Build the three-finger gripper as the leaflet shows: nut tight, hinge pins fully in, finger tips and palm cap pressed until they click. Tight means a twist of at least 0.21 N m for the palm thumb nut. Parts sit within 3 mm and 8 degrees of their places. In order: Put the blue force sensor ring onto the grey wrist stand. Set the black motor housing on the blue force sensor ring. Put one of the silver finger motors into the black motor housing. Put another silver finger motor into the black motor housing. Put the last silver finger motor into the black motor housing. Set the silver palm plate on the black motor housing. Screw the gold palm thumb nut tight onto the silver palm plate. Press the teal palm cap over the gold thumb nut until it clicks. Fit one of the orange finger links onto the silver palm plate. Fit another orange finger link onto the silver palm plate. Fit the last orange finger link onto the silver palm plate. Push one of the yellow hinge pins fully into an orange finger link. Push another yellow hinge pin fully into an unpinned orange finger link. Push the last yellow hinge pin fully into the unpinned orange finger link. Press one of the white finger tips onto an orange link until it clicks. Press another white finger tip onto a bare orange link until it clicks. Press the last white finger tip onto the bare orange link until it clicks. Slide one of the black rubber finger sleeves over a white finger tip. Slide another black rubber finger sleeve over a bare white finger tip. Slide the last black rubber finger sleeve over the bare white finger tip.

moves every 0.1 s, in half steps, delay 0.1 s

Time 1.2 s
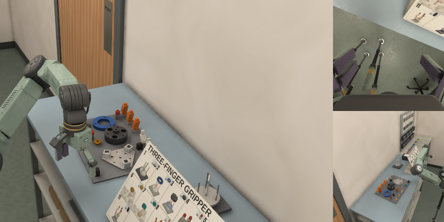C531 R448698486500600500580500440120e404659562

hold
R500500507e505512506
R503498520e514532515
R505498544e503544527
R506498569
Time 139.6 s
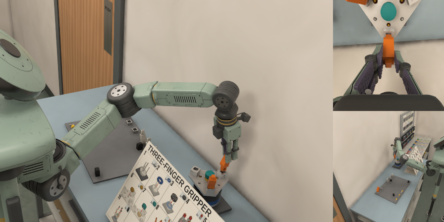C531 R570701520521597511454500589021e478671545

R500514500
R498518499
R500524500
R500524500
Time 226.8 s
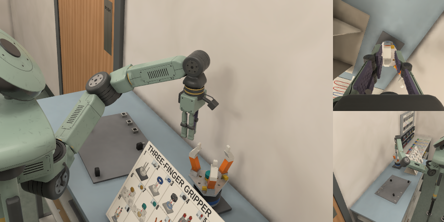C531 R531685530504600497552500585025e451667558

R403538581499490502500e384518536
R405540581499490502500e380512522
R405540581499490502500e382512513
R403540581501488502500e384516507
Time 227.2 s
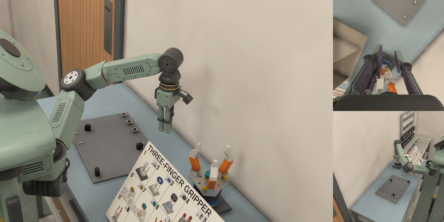C531 R511693547503600498546500589025e425670564

R403540579499488502500e387508496
R405540581499488502500e393512489
R402540583501488502500e402524487
R403540581501488502500e407510476
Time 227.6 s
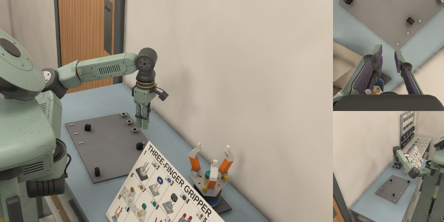C531 R491702564503600499538500592025e402674562

R405540579501488504500e412506471
R403540581501488502500e422520476
R402542583501488502500e428518474
R402542583501488502500e433502465
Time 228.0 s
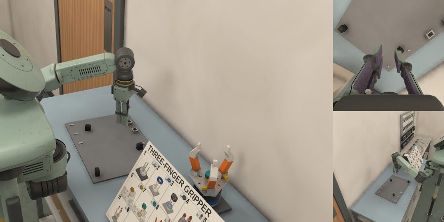C531 R471710581502600499530500595025e385677557

R405538579501490502500e445504468
R403538581502490501500e454522479
R405540579502490501500
R413544573501492502500
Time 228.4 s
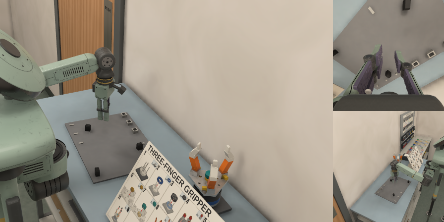C531 R450719598501600499522500597025e374681551

R424548564501494502500
R445552549
R465552530502498501500
R486544515
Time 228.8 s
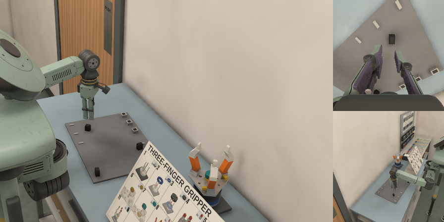C531 R436729610501600500519500598025e370687550

R495532505
R499518502
hold
hold
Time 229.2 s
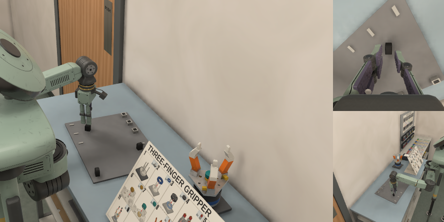C531 R434735611500600500519500598025e369689550

hold
R500510500
R501522498
R501536498
R502540501500502500500
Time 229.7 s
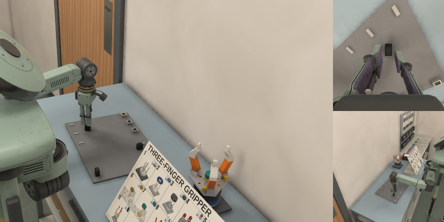C531 R434738611500600500519500598025e369691550

R502536501
R500524500
hold
R500502500
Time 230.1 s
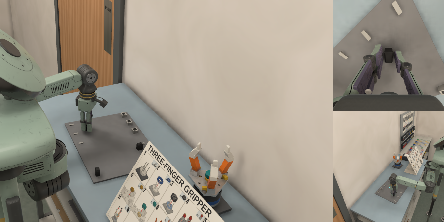C531 R434744611500600500519500598025e368694550

hold
R500500500500500500482
R500502500
hold
hold
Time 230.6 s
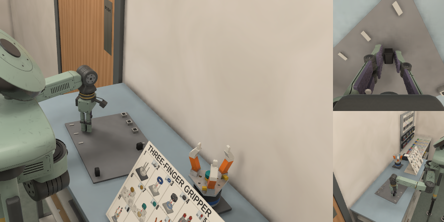C531 R434745611500600500519500598018e368694550

hold
hold
hold
hold
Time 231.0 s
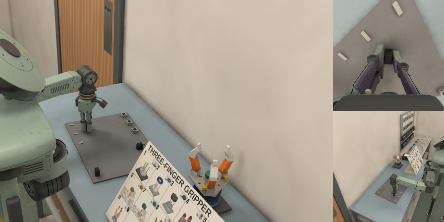C531 R435745611500600500519500598015e368694550

R500488500
R503472497
R513448485
R525432470500498500500
R549426445
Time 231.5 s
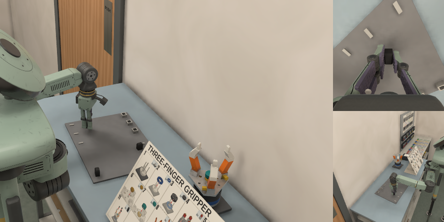C531 R436737609500600500519500598015e369689550

R568434426
R580444412498498501500
R586450406498496499500
R588456406498496499500
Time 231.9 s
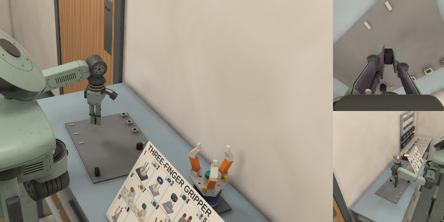C531 R451724593500600501518499598015e374680551

R591456403498496499500
R591456405498496499500
R593456405498496499500
R592456409498496499500e577480530
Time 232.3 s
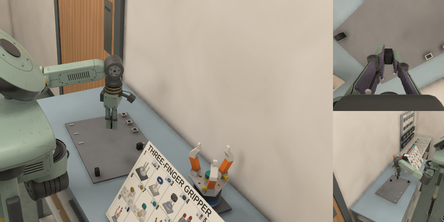C531 R469714573500600501515499599015e385671554

R594456410499496498500e585482530
R596458410499496498500e597488531
R596456410500496500500e606480523
R597456411500496500500
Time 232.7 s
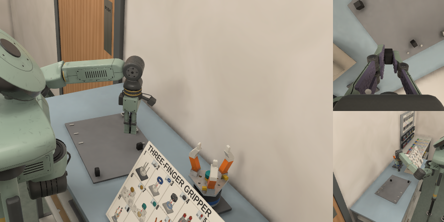C531 R489705554500600500512500599015e405667560

R597456411500496500500e609456495
R597456411499496498500e619476498
R596456415499496498500e622484493
R598458417501496498500e629492484
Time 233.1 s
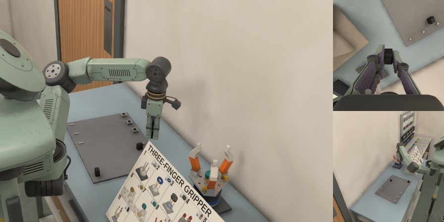C531 R509696535500600500509500600015e430661559

R598458417501496498500e625484468
R600458416501496498500e619476452
R602456418501496498500e623486445
R599456420e619494438
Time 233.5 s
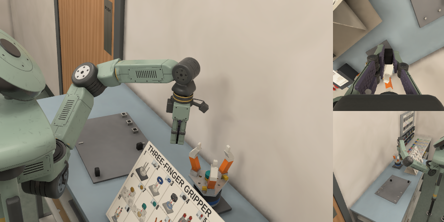C531 R530686518499600500506500600015e457657550

R596462425501498498500
R585470432501498498500
R574482444501498498500
R554506463
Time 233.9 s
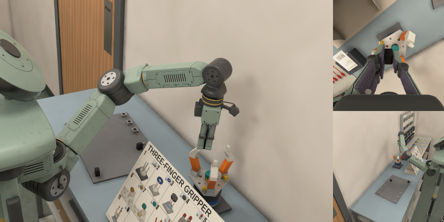C531 R549679502499600500504500600015e477655534

R533528480
R517534492
R504526499
R500514500
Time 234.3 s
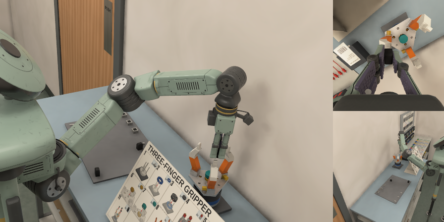C531 R555684498500600501504499600015e480657533

hold
hold
hold
R499504502
R498510501
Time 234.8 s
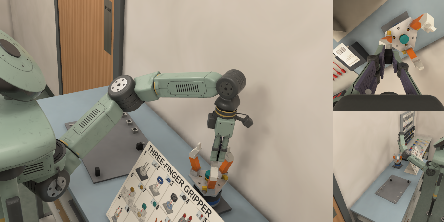C531 R555685498500600501504499600015e480658534

R498512501
R500512500
R500520500
R500526500
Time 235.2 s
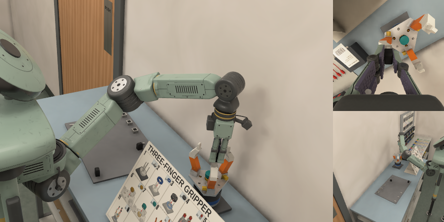C531 R555687498500600501504499600015e479659535

R500526500
R500518500
R500510500
hold
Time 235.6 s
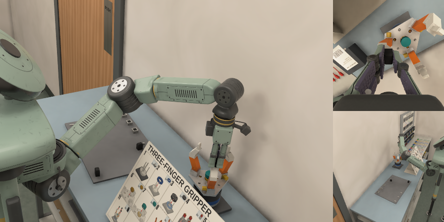C531 R555692498500600501504499600016e479660537

hold
R500504500500500500510
R500504500500500500507
hold
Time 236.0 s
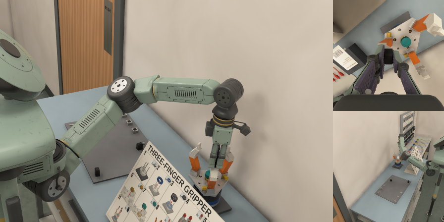C531 R555692498500600500504500600020e479661537

hold
R500492500
R500480500
R497462503500502500500
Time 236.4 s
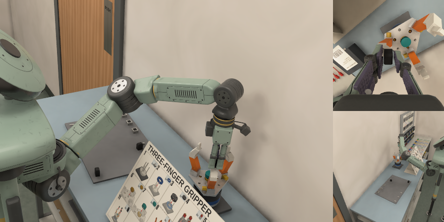C531 R555691498500600500504500600023e479660536

R489440509
R471434523500508500503
R447446541500516500500
R425476560500526500500
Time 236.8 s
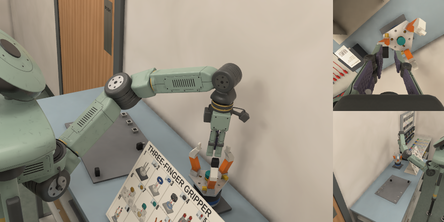C531 R549679503500600500510500600026e474655537

R406506569500534500500
R395530570499542502500
R392546566499544502500
R392554561499544502500
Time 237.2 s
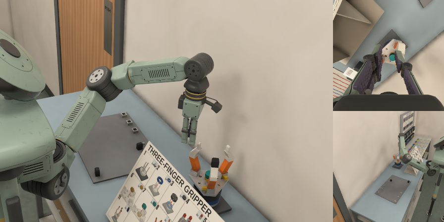C531 R528683517501600500537499593026e455661553

R393556555501544502500e394548560
R390558552501546502500e376528542
R387560547499548504500e369528532
R384562543499548504500e362530520
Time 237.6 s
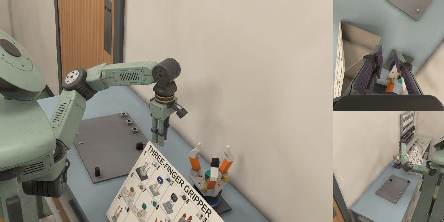C531 R505695528501600501565499576026e430669564

R385560539499546502500e358526504
R383558534499544502500e352522488
R380558529499542502500e352524473
R383564526499540502500e347516453
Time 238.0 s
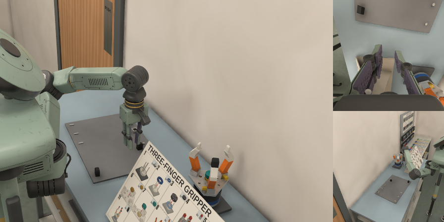C531 R481708535501600501586499551026e399675562

R388568521499536502500e355516439
R401572514499528502500e375528440
R419576509498520501500e403544452
R445572505499512502500e433522456
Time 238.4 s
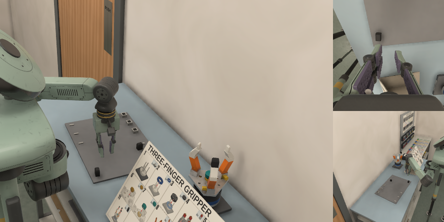C531 R460723539501600500595499532026e372682550

R468566504e457510467
R483552501499500502500e478510483
R494534500
R498518501
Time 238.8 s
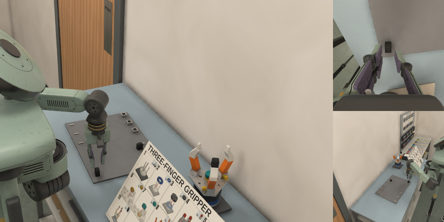C531 R455734539500600500595500530026e366684546

hold
hold
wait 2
R501510498
R501522498
